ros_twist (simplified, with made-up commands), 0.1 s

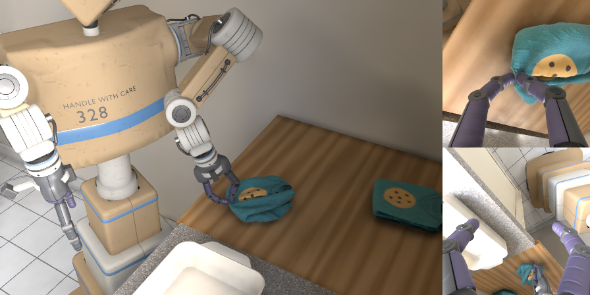R 330 -219 1084, 4 14 -99, -96 28 0, 106, tips 0 -62 146, 0 61 146. L 331 172 936, 15 33 -93, 39 85 36, 0, tips 0 7 147, 0 -9 148. Base. Camera 1015 -357 1720, -65 48 -58, 60 80 0

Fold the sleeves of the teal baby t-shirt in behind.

right_twist: {linear: {x: 0.000, y: 0.000, z: 0.000}, angular: {x: 0.00, y: 0.00, z: 0.00}}
right_gripper: {position: 0.106}
right_thumb: {thumb_x: 0.000, thumb_y: 0.000, thumb_z: 0.000}
right_index: {index_x: 0.000, index_y: 0.000, index_z: 0.000}
left_twist: {linear: {x: -0.010, y: -0.004, z: -0.017}, angular: {x: 0.00, y: 0.00, z: 0.00}}
left_gripper: {position: 0.000}
left_thumb: {thumb_x: 0.000, thumb_y: 0.000, thumb_z: 0.000}
left_index: {index_x: 0.000, index_y: 0.000, index_z: 0.000}
cmd_vel: {linear: {x: 0.000, y: 0.000}, angular: {z: 0.00}}
